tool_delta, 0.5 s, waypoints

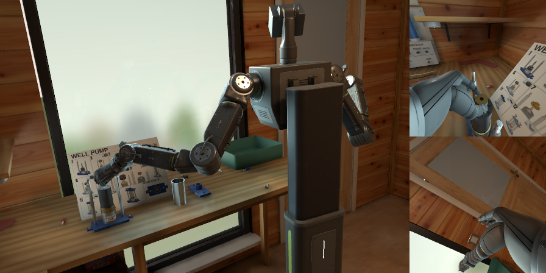R 607 184 1727, -87 -12 48, 46 16 87, 81, tips 13 -10 103, 18 89 104, 3 90 105, -11 90 102, -24 88 86. L -444 466 1172, -31 77 55, 87 0 49, 12, tips 13 -23 104, 13 -57 105, 5 -38 53, -8 -35 48, -18 -34 44. Base. Camera 656, -2 26 97, 100 8 0

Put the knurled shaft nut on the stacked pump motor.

R500500500 L493500508500500500502t500502500i500498500m500500500r500500500l500500500 B500500500
